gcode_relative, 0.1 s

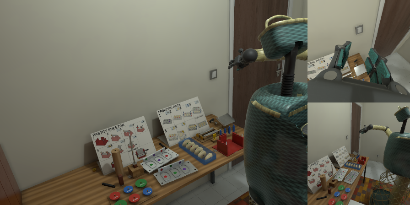R 686 -372 571, 82 -30 -48, -49 -81 -32, 52. Base. Camera -507 886 1046, 83 -40 -39, -48 -87 -11

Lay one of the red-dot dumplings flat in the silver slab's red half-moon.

G91 G1 X12.2 Y16.9 Z-11.8 A0.4 B1.8 C-1.8 S51.8
